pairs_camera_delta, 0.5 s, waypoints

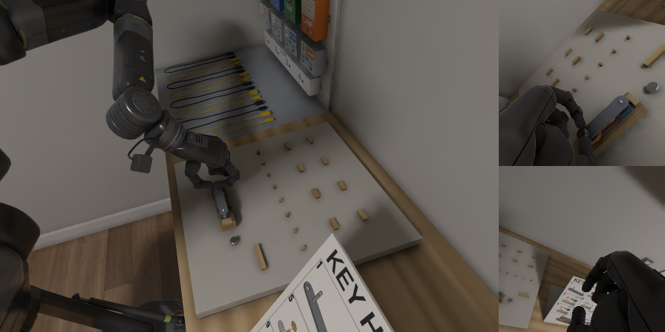R -178 -182 170, 11 71 70, 99 -9 -8, 11, tips 18 29 106, 17 65 108, 6 44 74, -10 40 66, -21 39 60. L -67 42 634, 12 70 70, -99 15 2, 5, tips 19 -32 107, 21 -60 108, 7 -45 63, -10 -43 56, -22 -42 51. Base. Camera 533, -12 -70 -70

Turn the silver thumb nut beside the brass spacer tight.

R: position x=+0 y=+0 z=+0 grip=+1 thumb thumb_x=+0 thumb_y=-1 thumb_z=+0 index index_x=+0 index_y=+0 index_z=+0 middle middle_x=+0 middle_y=+0 middle_z=+1 ring ring_x=+0 ring_y=+1 ring_z=+0 little little_x=+1 little_y=+0 little_z=+0 | L: position x=+0 y=+0 z=+0 rotation rx=+0.0 ry=+0.1 rz=+0.0 grip=+6 thumb thumb_x=-1 thumb_y=+4 thumb_z=+0 index index_x=-3 index_y=-6 index_z=+0 middle middle_x=+0 middle_y=+2 middle_z=+8 ring ring_x=+0 ring_y=+3 ring_z=+6 little little_x=+0 little_y=+1 little_z=+4 | base forward=+0 left=+0 turn_left=+0.0
